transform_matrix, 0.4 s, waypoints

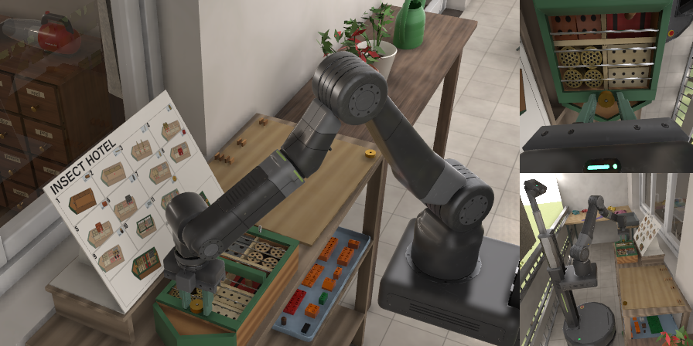R 465 404 942, 0 0 -100, -100 -2 0, 37. Base. Camera -94 1282 1995, 35 -74 -58, -90 -43 0
matrix: 0.025 -1.000 -0.001 0.465 -1.000 -0.025 -0.004 0.404 0.004 0.002 -1.000 0.942; gripper: 0.037
base: 0.000 0.000 0.000

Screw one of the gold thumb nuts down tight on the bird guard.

matrix: 0.785 -0.619 0.000 0.465 -0.619 -0.785 -0.006 0.404 0.004 0.005 -1.000 0.942
